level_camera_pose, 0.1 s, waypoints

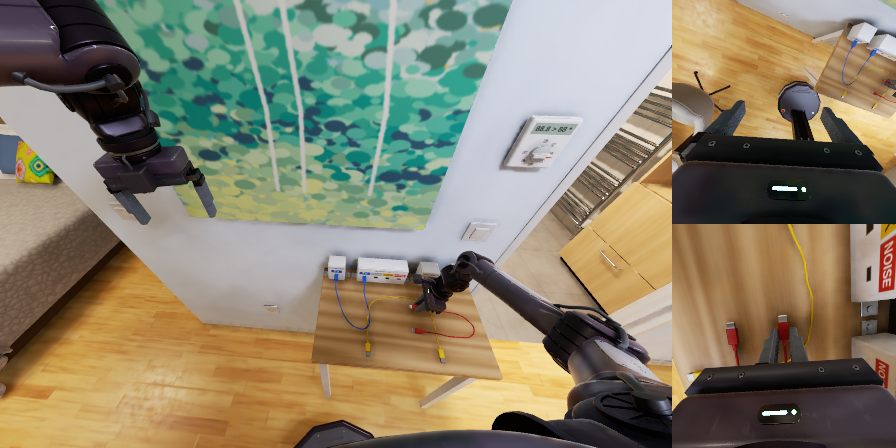R 305 792 389, -28 96 4, 14 0 99, 15. L -301 279 322, 0 100 0, 99 0 17, 110. Base. Camera 820, 0 69 72, 100 0 0
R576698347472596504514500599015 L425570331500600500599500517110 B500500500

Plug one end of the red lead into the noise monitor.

R578686348474596510534500594000 L425570330500600500599500517110
